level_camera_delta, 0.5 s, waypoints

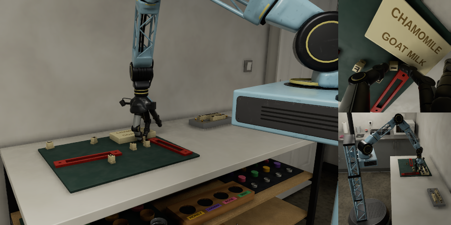R -111 351 1146, 2 100 5, 35 -5 93, 27, tips 0 -27 176, 30 124 157, 0 24 178, -30 125 157. Base. Camera 395, 0 21 98, 100 -2 0

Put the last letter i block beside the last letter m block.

R500502499500500500477t500505499i500501500m500494499r500500500 B500500500
